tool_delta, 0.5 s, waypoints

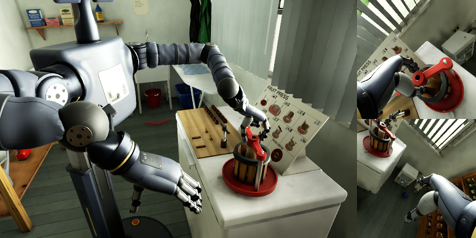R -45 341 301, 0 100 0, 99 0 16, 96, tips 15 -12 123, 21 106 124, 4 106 125, -13 107 122, -28 104 102. L 263 451 694, 0 100 0, -100 0 -3, 49, tips 15 -15 124, 24 -79 125, 6 -79 126, -10 -41 60, -22 -40 54. Base. Camera 667, -2 46 89, 100 5 0

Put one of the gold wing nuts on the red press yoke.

R500500499 L419528470500501502501t500500500i500500500m501500500r500501506l501501505 B500500500
